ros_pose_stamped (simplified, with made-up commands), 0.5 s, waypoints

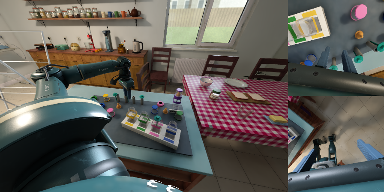R 393 -276 476, 0 0 -100, 0 -100 0, 110. L 368 505 161, 0 0 -100, 11 99 0, 33. Base. Head 46 36. Camera 90 63 531, 56 58 -59, 72 -69 0
right_pose: {position: {x: 0.3925, y: -0.2763, z: 0.4760}, orientation: {x: -1.000, y: 0.000, z: 0.000, w: 0.001}}
right_gripper: {position: 0.1100}
left_pose: {position: {x: 0.3676, y: 0.5049, z: 0.1614}, orientation: {x: 0.053, y: 0.999, z: -0.001, w: 0.002}}
left_gripper: {position: 0.0327}
base: {forward: 0.0000, left: 0.0000, turn_left: 0.000}
head: {pan: 0.805, tilt: 0.629}

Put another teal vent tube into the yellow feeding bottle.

left_pose: {position: {x: 0.3592, y: 0.6731, z: 0.1262}, orientation: {x: 0.252, y: 0.968, z: -0.002, w: 0.003}}
